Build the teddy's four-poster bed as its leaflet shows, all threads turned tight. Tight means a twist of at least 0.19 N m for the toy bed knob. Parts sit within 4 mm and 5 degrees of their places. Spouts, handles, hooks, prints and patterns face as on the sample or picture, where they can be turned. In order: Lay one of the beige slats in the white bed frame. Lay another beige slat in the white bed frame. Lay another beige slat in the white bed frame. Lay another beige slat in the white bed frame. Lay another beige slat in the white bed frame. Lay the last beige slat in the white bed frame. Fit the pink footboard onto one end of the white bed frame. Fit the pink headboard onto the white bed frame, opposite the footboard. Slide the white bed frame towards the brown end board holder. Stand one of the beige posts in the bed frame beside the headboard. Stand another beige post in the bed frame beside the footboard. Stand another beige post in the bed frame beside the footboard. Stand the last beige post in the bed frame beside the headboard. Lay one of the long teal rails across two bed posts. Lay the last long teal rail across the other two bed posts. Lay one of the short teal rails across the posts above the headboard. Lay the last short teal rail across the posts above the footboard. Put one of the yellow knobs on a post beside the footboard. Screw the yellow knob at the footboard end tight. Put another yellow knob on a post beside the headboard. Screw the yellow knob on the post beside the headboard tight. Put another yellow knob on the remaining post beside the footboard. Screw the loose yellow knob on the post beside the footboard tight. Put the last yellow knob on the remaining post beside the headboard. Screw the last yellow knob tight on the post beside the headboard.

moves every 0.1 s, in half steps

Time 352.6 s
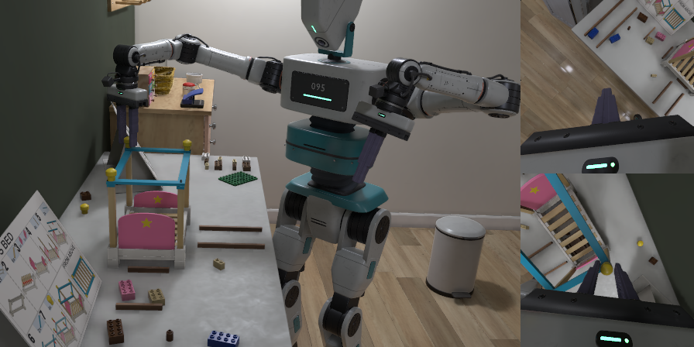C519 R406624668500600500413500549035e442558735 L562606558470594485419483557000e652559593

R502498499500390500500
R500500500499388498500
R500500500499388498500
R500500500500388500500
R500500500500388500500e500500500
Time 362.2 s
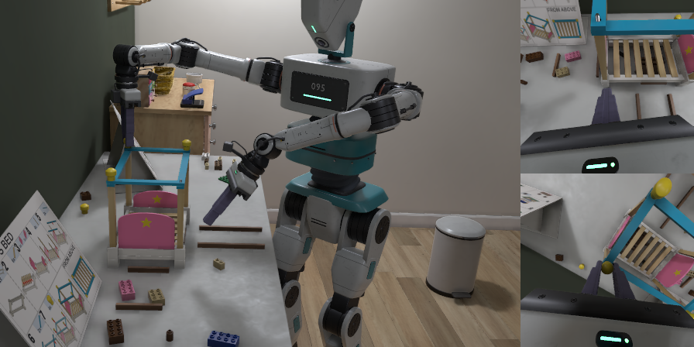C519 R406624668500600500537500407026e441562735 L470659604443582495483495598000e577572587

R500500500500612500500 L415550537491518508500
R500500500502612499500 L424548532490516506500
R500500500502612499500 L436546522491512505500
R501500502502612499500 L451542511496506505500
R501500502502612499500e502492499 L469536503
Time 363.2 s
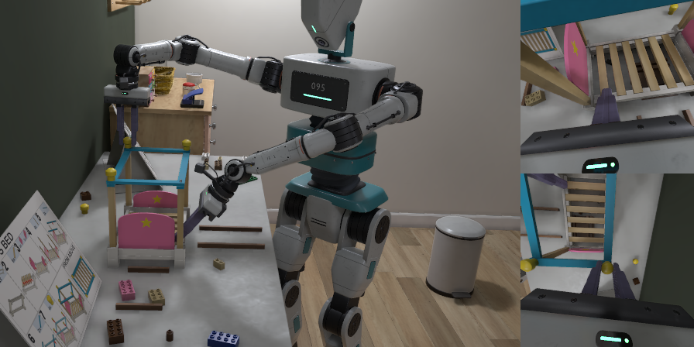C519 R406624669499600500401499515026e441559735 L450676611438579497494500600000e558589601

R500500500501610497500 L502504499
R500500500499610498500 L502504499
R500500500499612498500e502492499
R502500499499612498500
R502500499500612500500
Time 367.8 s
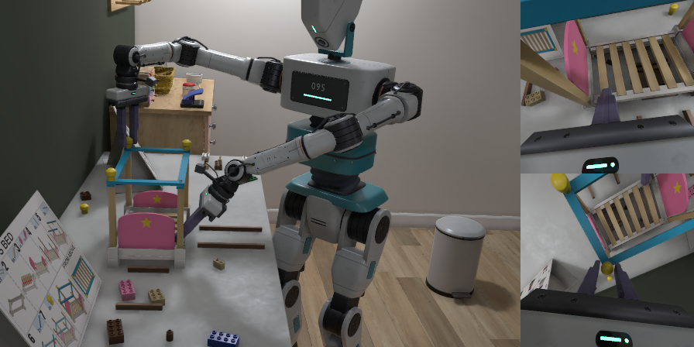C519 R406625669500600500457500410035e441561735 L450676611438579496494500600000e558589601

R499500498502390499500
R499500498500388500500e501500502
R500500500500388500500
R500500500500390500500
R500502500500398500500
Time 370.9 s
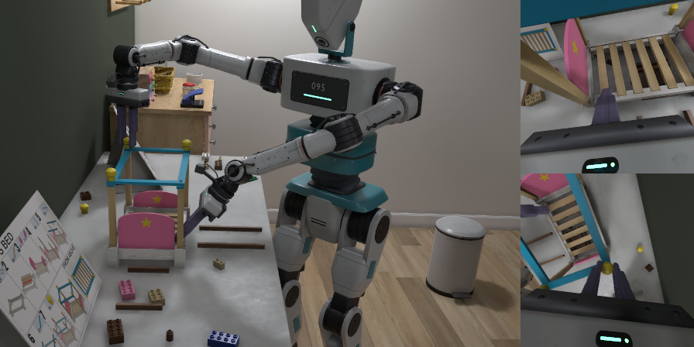C519 R406625668499600500415500553026e441559735 L450676611438578496494500600000e558589601

R500502500502610499500
R500502500499610498500e502492499
R500502500500610500500
R502502499500610500500
R502502499500610500500
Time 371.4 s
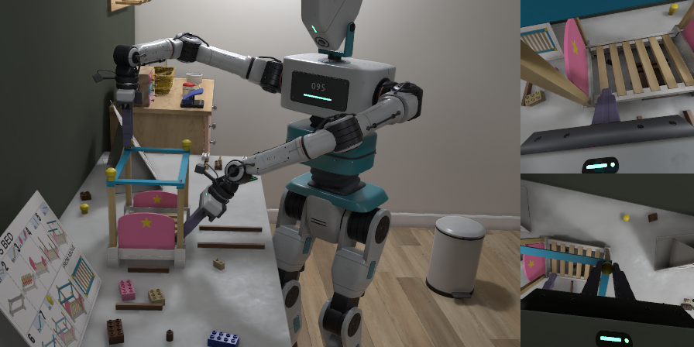C519 R406625669499600500502500600026e442557735 L450676611438578496494500600000e558589601

R500502500499610498500
R500502500499610498500e502488496
R500502500500610500500
R500502500500610500500
R499502498500610500500
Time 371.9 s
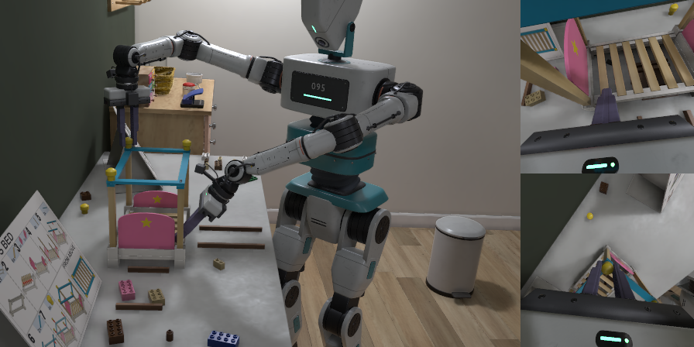C519 R406625669500600500586500550026e442555734 L450676611438578496494500600000e558589601

R499502498500610500500
R499502498500604500500
R499502498500566500500
R499502498500526500500
hold
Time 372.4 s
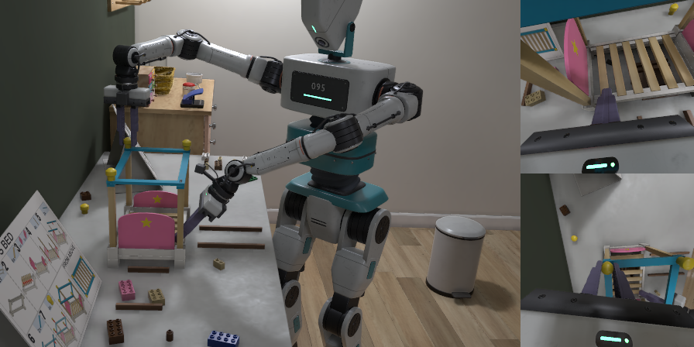C519 R406625669500600500599500485026e443555734 L450676611438578496494500600000e558589601

hold
R499500498
R499500498500504500511
L502504499
L500500500
L500496500
L500494500
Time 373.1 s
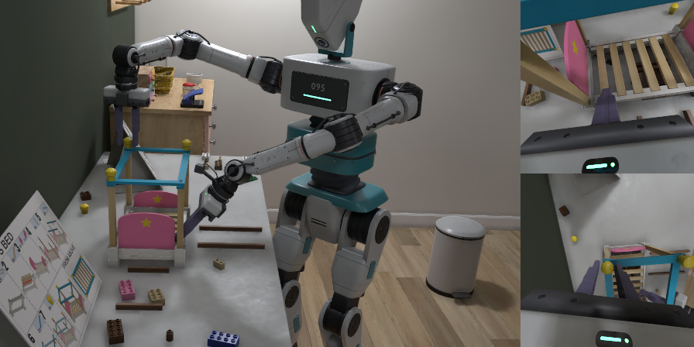C519 R406625668500600500599500483037e443555734 L450676611439579496494500600000e558589601

L498494501
L498496501
hold
hold
R500492500
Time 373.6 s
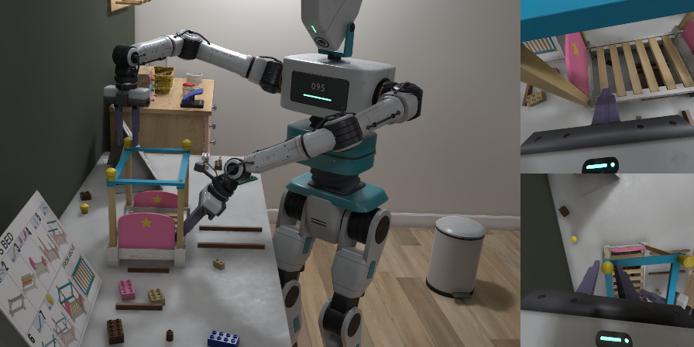C519 R406625668500600500598500483037e443554734 L450675611439579496494500600000e558588601

R500482500
R500466500500498500500
R498454501501494502511
R492448502499488503500
R483450506500480504500
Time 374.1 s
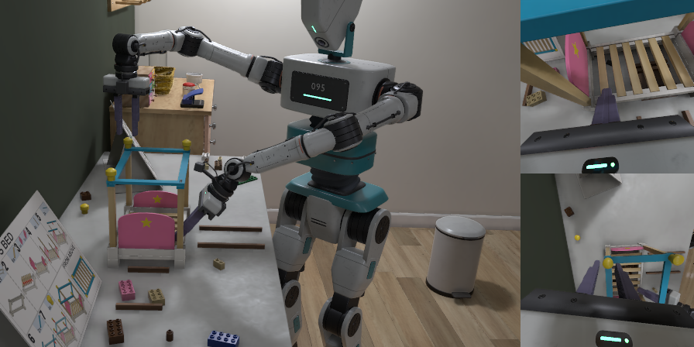C519 R405615669499600500599501487037e444551733 L450675611439579496494500600000e558588601

R466466514501472506500
R451480520501466506500
R440492525501464506500e499498491
R434498526502462508500
R435504523503462510500
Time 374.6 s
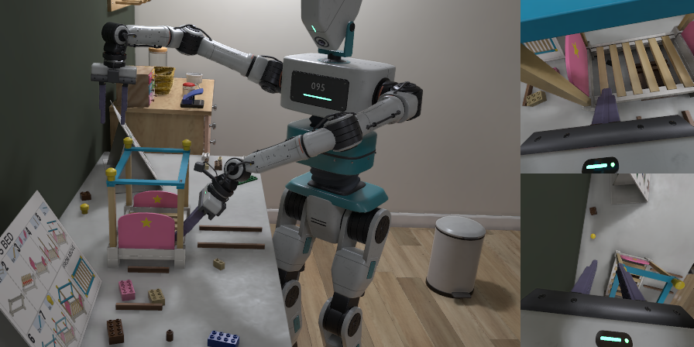C519 R392610674494600500598506518048e444550731 L450675611439579496494500600000e558588601

R440512520502462508500
R450526518502464508500
R464542515505464509500
R476554510505462509500
R483564506505462509500
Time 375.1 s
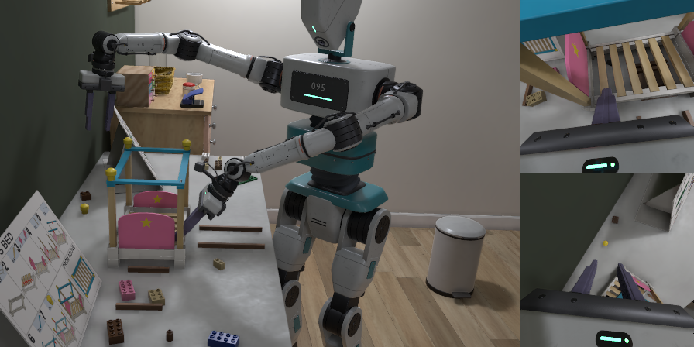C519 R380617678487599500587511548048e442555731 L450675611439579496494500600000e558588601

R486570504505464509500
R486570504505464509500
R489570505507464508500
R489570505507464508500
R488568503507464508500
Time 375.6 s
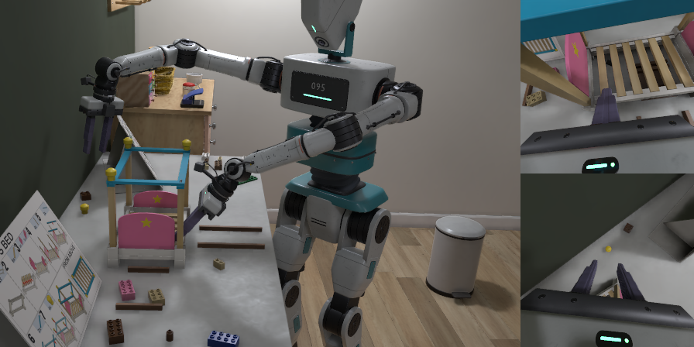C519 R377635679480598500564513576048e441563734 L450675611439579496494500600000e558588601

R486568504507464508500
R486568504507464508500
R489568505507464508500
R489568505510464508500
R486568504510466508500
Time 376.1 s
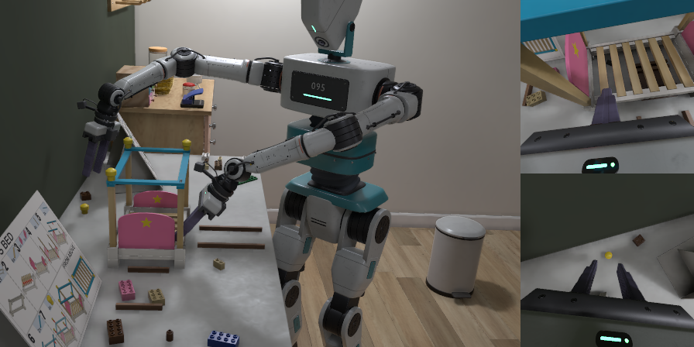C519 R373656681473596500531509595048e440570734 L450675611439579496494500600000e558588601

R486568504510466508500
R488568503510466508500
R490562503509468506500
R490552503508472505500
R492536502505480504500
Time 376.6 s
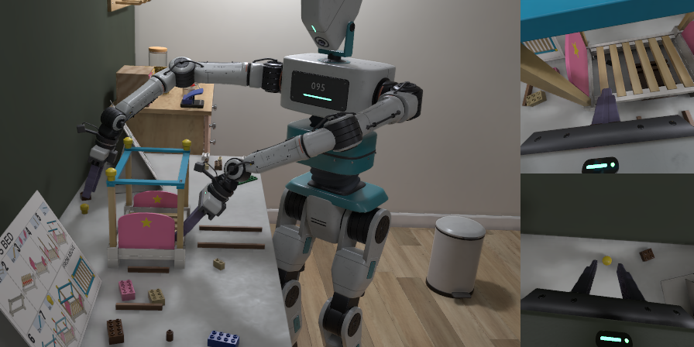C519 R370673682467594499500501600048e439578731 L450675611439579496494500600000e558588601

R496522500502488503500
hold
R500502500
R500500500500500500500
hold
hold
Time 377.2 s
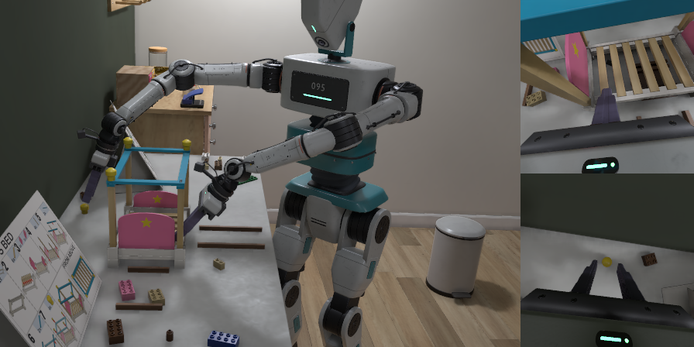C519 R369676682466594498494500600048e439580731 L450675611439579496494500600000e558588601

R498506501
R497512499
R493520497
R492526498
R490528499
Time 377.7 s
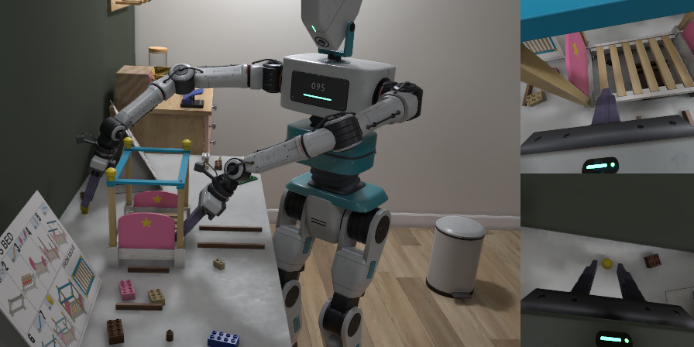C519 R368681682466594498495500600048e439583728 L450675611439579496494500600000e558588601

R490526499
R493524500
R495520499
R496514500
R496508500
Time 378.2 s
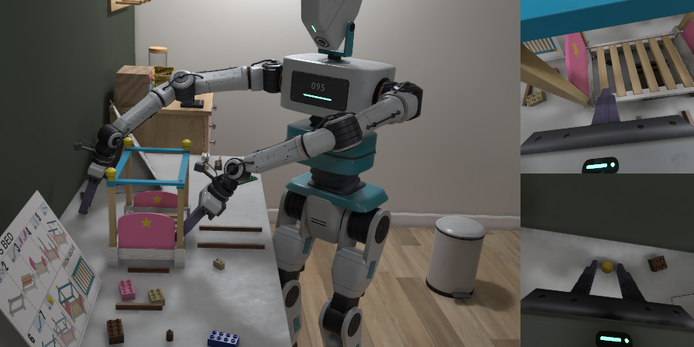C519 R366686681466594498495500600048e440587725 L450675611439579496494500600000e558588601

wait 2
R500500500
R500500500500500500460
R500500500500500500460
R500500500500500500460
hold
R500500500500500500460
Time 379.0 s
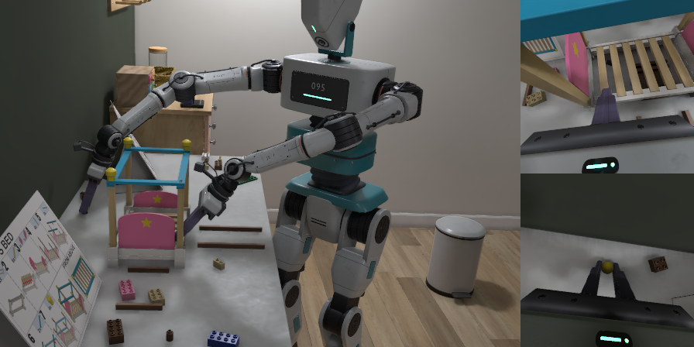C519 R366687681466594498495500600026e440588724 L450675611439579496494500600000e558588601

hold
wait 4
R500494500
R500484500
R500470500
R502456496500498500500
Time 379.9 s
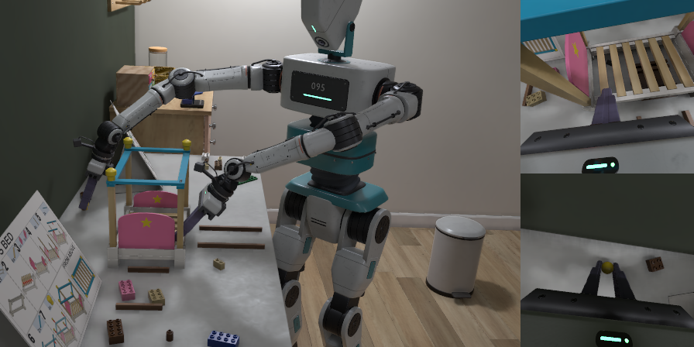C519 R366682681466594498494500600026e440586726 L450675611439579496494500600000e558588601

R505440485500494500500
R511428475502490499500
R517418459501486497500
R521414450501484497500
R523412446501480497500
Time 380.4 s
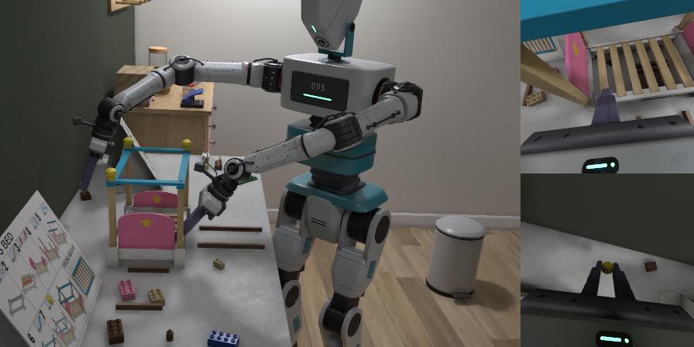C519 R370661672467594495482500598026e439575729 L450675611439579496494500600000e558588601

R526410442501480497500
R526410442501480497500
R524410443501478497500e506460480
R522410444501478497500e508462474
R524410443501480497500e509466469
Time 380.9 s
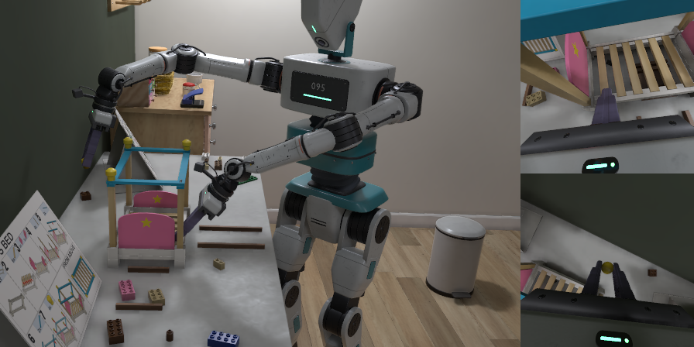C519 R376636656471595489463500593026e440565725 L450675611439579496494500600000e558588601

R526414442501480497500e512468465
R528418441500480500500e512466462
R537432438500480500500
R550448437499480498500
R563470434499480498500
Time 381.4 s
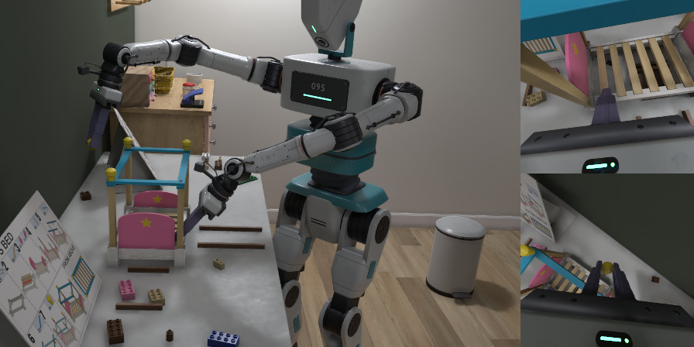C519 R385619641474595484448500585026e444557715 L450675611439579496494500600000e558588601

R574488429500480500500
R580498428500478500500
R582500427500478500500
R583500429497480499500
R584500430497480499500
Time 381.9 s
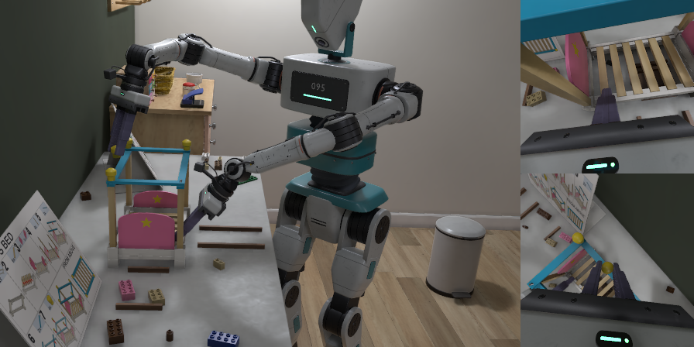C519 R407617622478595479432500573026e447555707 L450675611439579496494500600000e558588601

R589500439498478501500
R594500447498478501500
R598500457498480501500e513484483
R603500466497480499500e512482486
R604500472498480501500
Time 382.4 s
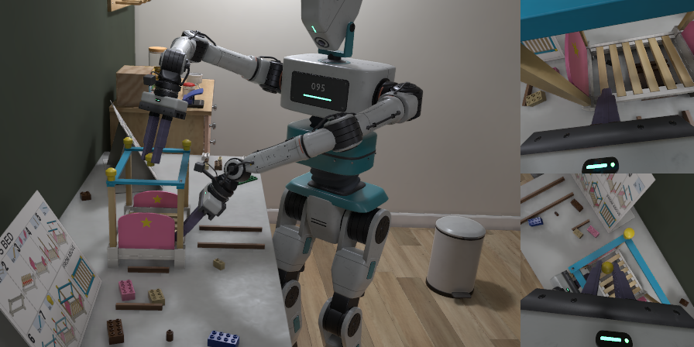C519 R436617608481594473418500557026e450552701 L450675611439579496494500600000e558588601

R603500473498480501500
R590502476498482501500
R575504480499484498500
R548506487499490498500
R526506493
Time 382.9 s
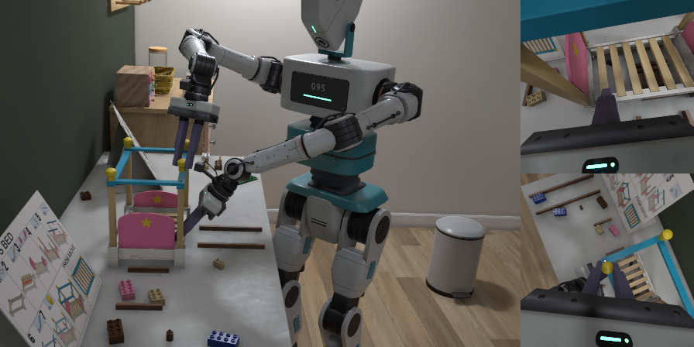C519 R456618603484594470411500546026e453550697 L450675611439579496494500600000e558588601

R510504497500498500500
hold
R500500500
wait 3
R496504493
R492510486
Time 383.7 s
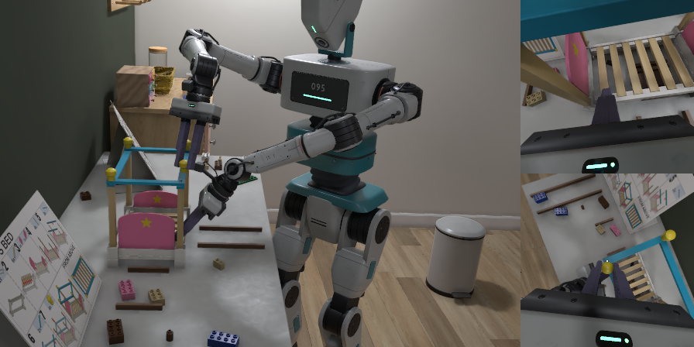C519 R456619602485594470411500545026e453550696 L450675611439579496494500600000e558588601

R491514482498500501500
R492514484
R495514491
R498512497
R500512500
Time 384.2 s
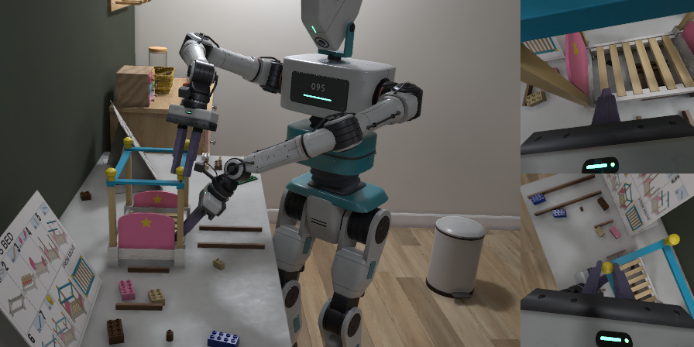C519 R454622599484594469411500545026e454553694 L450675611439579496494500600000e558588601

R500512500
R500510500
R500508500
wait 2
R500510500500500500510
R500510500500500500509
hold
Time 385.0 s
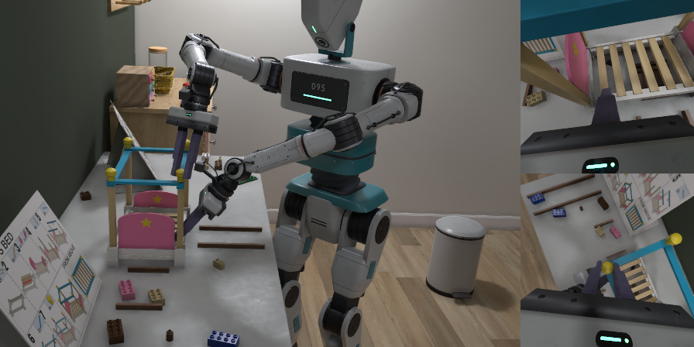C519 R455623599484594469411500545026e454553694 L450675611439579496494500600000e558588601

hold
hold
hold
R500498500502500499500
R500498500509500495500
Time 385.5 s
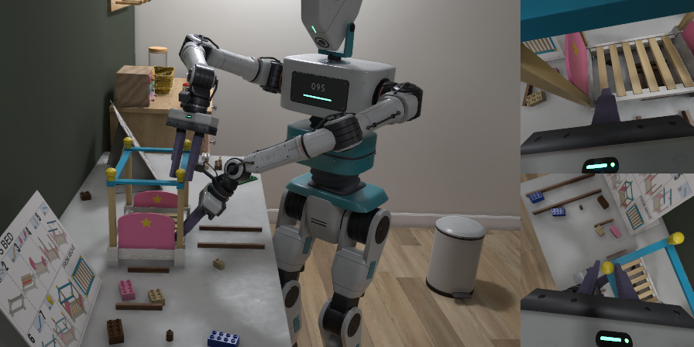C519 R455625599484594469411500545035e454554693 L450675611439579496494500600000e558588601

R500498500516500492500
R500498500523500488500
R501496502527500486500
R502498503528500485500
R501496502525500487500
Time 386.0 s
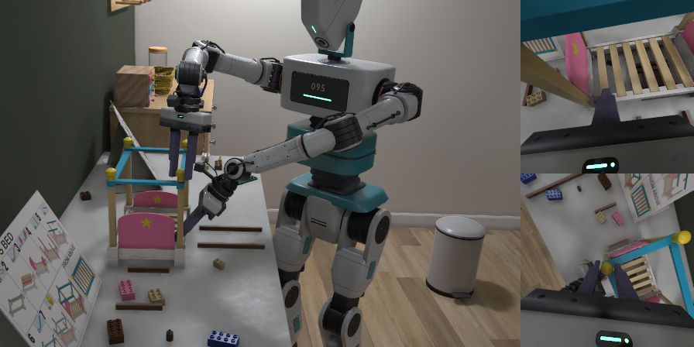C519 R455624599495599490411500545035e462557681 L450675611439579496494500600000e558588601

R503498501518500491500
R501498502511500495500
hold
hold
hold
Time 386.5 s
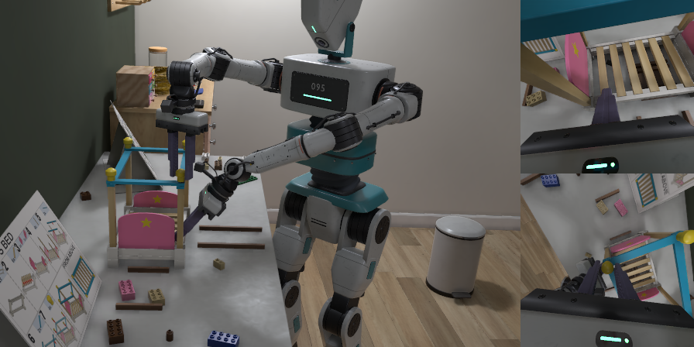C519 R455624600500600500411500545035e469560673 L450675611439579496494500600000e558588601

hold
R500500500500464500500
R500500500500428500500
R500500500500414500500
R500500500500414500500
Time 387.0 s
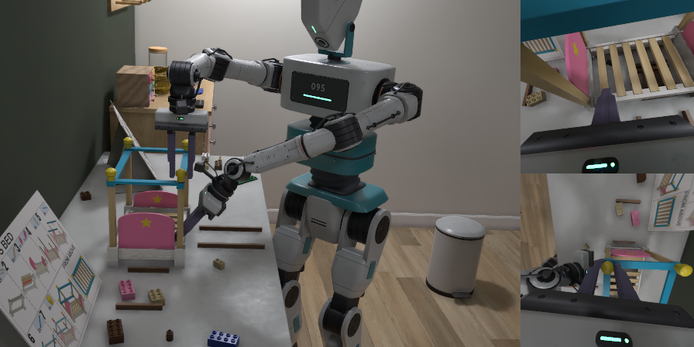C519 R455624600500600500400500504035e469561673 L450675611439579496494500600000e558588601

R500500500500414500500
R500500500500414500500
R500500500500414500500
R500500500500418500500
R500500500500448500500
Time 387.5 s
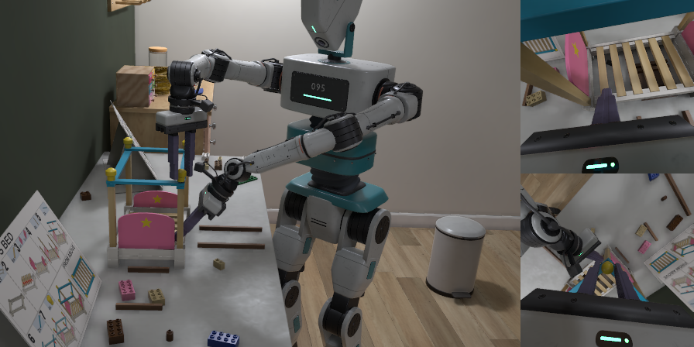C519 R455624599500600500431500428035e469562673 L450675611439579496494500600000e558588601

hold
hold
R500500500500500500465
hold
hold
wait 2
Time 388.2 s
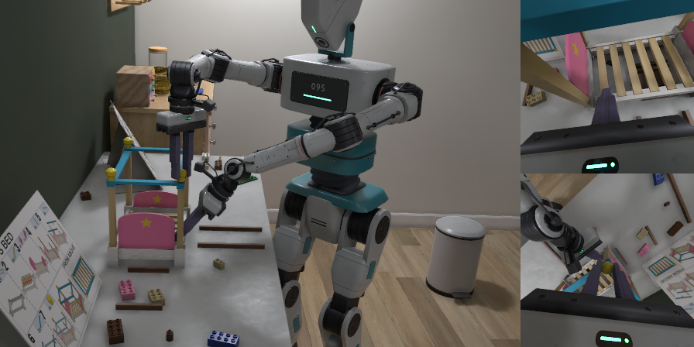C519 R455624600500600500433500426026e469562673 L450675611439579496494500600000e558588601

hold
R500500500500508500500
R500500500500544500500
R500500500500582500500
R500502500500600500500e503490501
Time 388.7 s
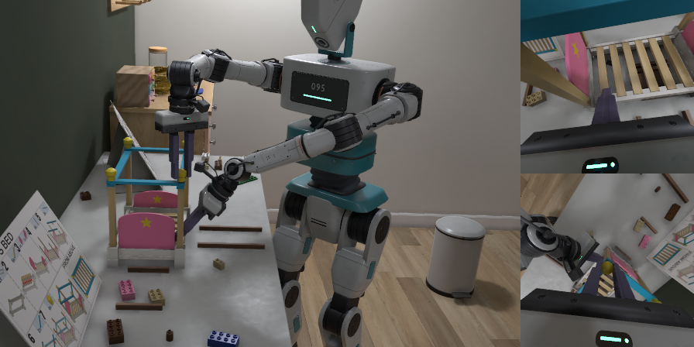C519 R455624600500600500418500442026e469562673 L450675611439579496494500600000e558588601

R500502500500604500500
R500502500500604500500
R500502500500604500500
R500502500500606500500
R500502500500606500500
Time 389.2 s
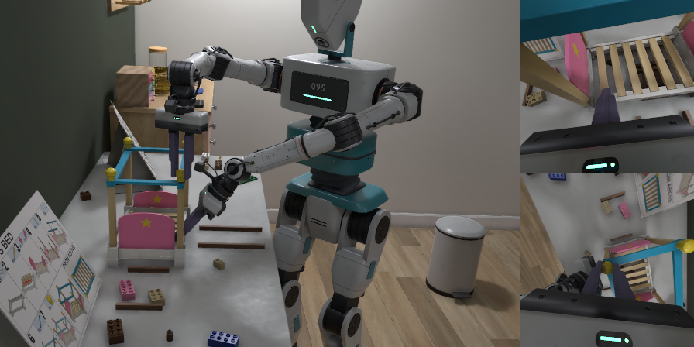C519 R455624600500600499410500544026e469560674 L450675611439579496494500600000e558588601

R500502500502604499500
R500502500502604499500
R500502500501604502500
R500504500501604502500
R500504500502604499500
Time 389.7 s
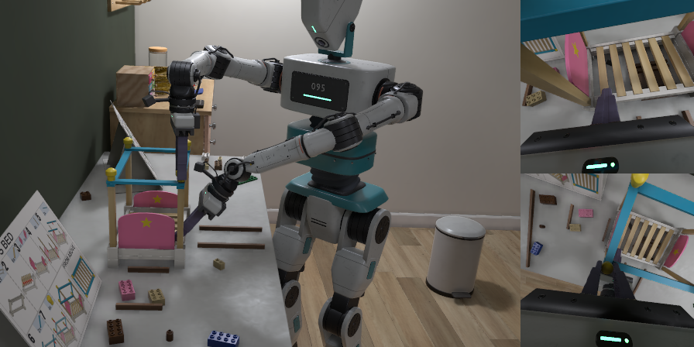C519 R455624599500600499487501599026e469559673 L450675611439579496494500600000e558588601

R500504500502604499500
R501504502502604499500
R501504502502604499500
R501504502502604499500
R501504502502604499500
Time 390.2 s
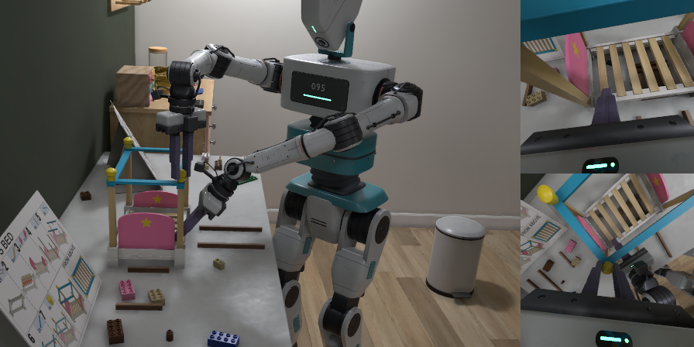C519 R455624599500600499575501567026e470558673 L450675611439579496494500600000e558588601

R501504502502604499500
R501504502502598499500
R501504502502562499500
hold
hold
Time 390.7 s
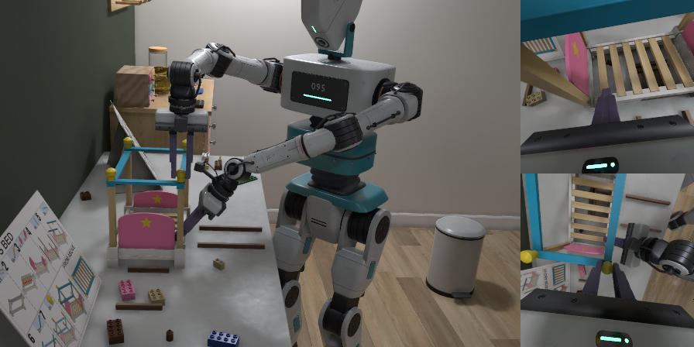C519 R455624599500600500600501506026e470557673 L450675611439579496494500600000e558588601

hold
R500504500502500499510
R500504500502500499509
hold
hold
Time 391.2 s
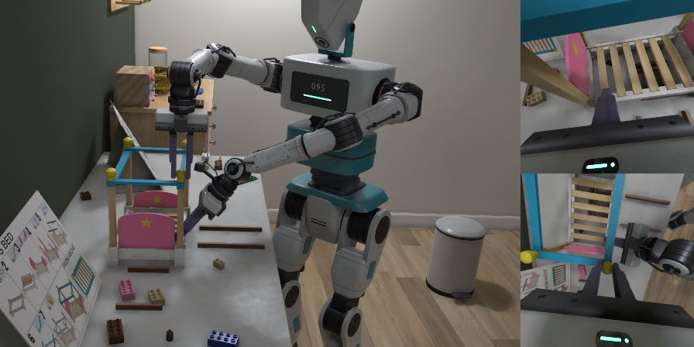C519 R455624599500600500600500506029e471558673 L450675611439579496494500600000e558588601

hold
hold
R501500502500474500500
R501500502500430500500e498494504
R500500500500400500500
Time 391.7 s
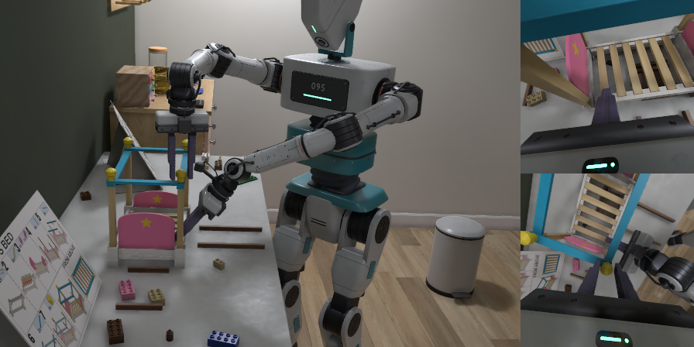C519 R455624600500600500592500539035e470558673 L450675611439579496494500600000e558588601

R499498498500390500500
R500500500500388500500
R500498500499388498500
R500500500500388500500
R500500500500388500500
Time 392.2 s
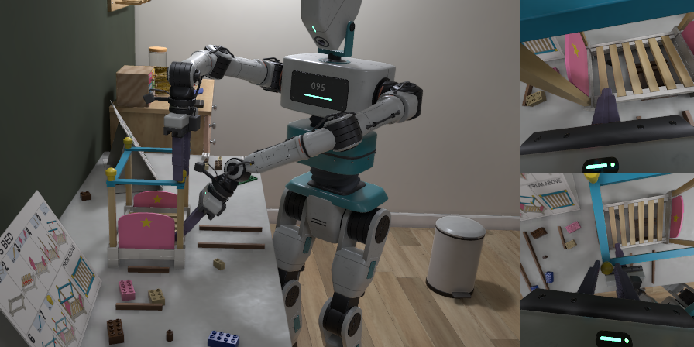C519 R455624600500600500513500599035e470559673 L450675611439579496494500600000e558588601

R500500500500388500500
R499500498500388500500
R500500500500388500500
R500500500500388500500
R500500500500388500500
